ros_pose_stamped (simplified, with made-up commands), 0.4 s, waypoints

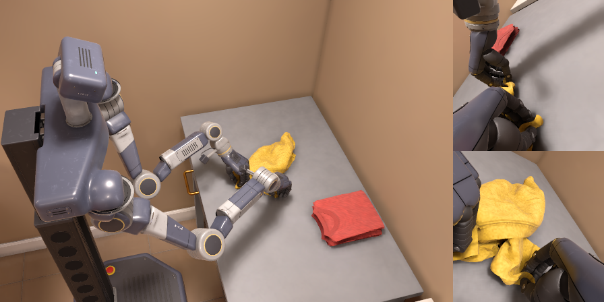R 625 15 835, 0 1 -100, 75 67 1, 0, tips 17 45 120, 22 58 125, 4 56 124, -12 53 122, -28 55 110. L 503 100 836, 1 0 -100, -74 67 -1, 0, tips 16 -46 121, 20 -60 125, 4 -58 124, -13 -56 122, -27 -57 109. Base. Camera 203 -959 2180, 16 67 -73, 97 -24 0
right_pose: {position: {x: 0.6254, y: 0.0150, z: 0.8354}, orientation: {x: 0.409, y: 0.913, z: 0.004, w: 0.001}}
right_gripper: {position: 0.0000}
right_thumb: {thumb_x: 0.0172, thumb_y: 0.0450, thumb_z: 0.1204}
right_index: {index_x: 0.0216, index_y: 0.0579, index_z: 0.1250}
right_middle: {middle_x: 0.0042, middle_y: 0.0559, middle_z: 0.1243}
right_ring: {ring_x: -0.0123, ring_y: 0.0530, ring_z: 0.1216}
right_little: {little_x: -0.0276, little_y: 0.0552, little_z: 0.1096}
left_pose: {position: {x: 0.5029, y: 0.1003, z: 0.8363}, orientation: {x: -0.408, y: 0.913, z: -0.002, w: 0.002}}
left_gripper: {position: 0.0000}
left_thumb: {thumb_x: 0.0165, thumb_y: -0.0456, thumb_z: 0.1205}
left_index: {index_x: 0.0199, index_y: -0.0604, index_z: 0.1253}
left_middle: {middle_x: 0.0039, middle_y: -0.0580, middle_z: 0.1242}
left_ring: {ring_x: -0.0125, ring_y: -0.0557, ring_z: 0.1219}
left_little: {little_x: -0.0274, little_y: -0.0573, little_z: 0.1093}
base: {forward: 0.0000, left: 0.0000, turn_left: 0.000}

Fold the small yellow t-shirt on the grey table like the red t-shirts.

right_pose: {position: {x: 0.6248, y: 0.0150, z: 0.8351}, orientation: {x: 0.409, y: 0.913, z: 0.002, w: 0.000}}
right_thumb: {thumb_x: 0.0185, thumb_y: 0.0644, thumb_z: 0.1116}
right_index: {index_x: 0.0202, index_y: 0.0412, index_z: 0.1188}
right_middle: {middle_x: 0.0049, middle_y: 0.0482, middle_z: 0.1211}
right_ring: {ring_x: -0.0123, ring_y: 0.0514, ring_z: 0.1217}
right_little: {little_x: -0.0276, little_y: 0.0536, little_z: 0.1097}
left_pose: {position: {x: 0.5028, y: 0.1014, z: 0.8362}, orientation: {x: -0.408, y: 0.913, z: 0.000, w: 0.000}}
left_thumb: {thumb_x: 0.0189, thumb_y: -0.0639, thumb_z: 0.1113}
left_index: {index_x: 0.0196, index_y: -0.0437, index_z: 0.1191}
left_middle: {middle_x: 0.0047, middle_y: -0.0506, middle_z: 0.1214}
left_ring: {ring_x: -0.0125, ring_y: -0.0541, ring_z: 0.1219}
left_little: {little_x: -0.0274, little_y: -0.0560, little_z: 0.1093}
